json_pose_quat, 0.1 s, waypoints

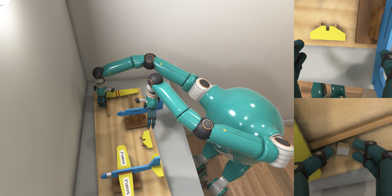R 525 -620 35, 2 0 -100, 61 79 1, 31, tips 0 -25 145, 12 24 147, -12 23 147. L 408 -279 164, 14 -4 -99, -35 -94 -1, 126, tips 0 73 146, 12 -71 147, -12 -71 147. Base. Camera 825 348 1022, -39 -60 -70, -84 54 1
{"right": {"position": [0.525, -0.620, 0.035], "rotation": [0.007, 0.323, 0.946, 0.004], "gripper": 0.031, "thumb": [0.000, -0.025, 0.145], "index": [0.012, 0.024, 0.147], "middle": [-0.012, 0.023, 0.147]}, "left": {"position": [0.408, -0.279, 0.164], "rotation": [0.006, 0.981, -0.179, 0.071], "gripper": 0.126, "thumb": [0.000, 0.073, 0.146], "index": [0.012, -0.071, 0.147], "middle": [-0.012, -0.071, 0.147]}, "base": [0.000, 0.000, 0.000]}

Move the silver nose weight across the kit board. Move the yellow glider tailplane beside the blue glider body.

{"right": {"position": [0.524, -0.621, 0.036], "rotation": [0.011, 0.326, 0.945, -0.001]}, "left": {"position": [0.425, -0.247, 0.107], "rotation": [0.003, 0.983, -0.179, 0.041], "index": [0.012, -0.072, 0.147], "middle": [-0.012, -0.072, 0.147]}}
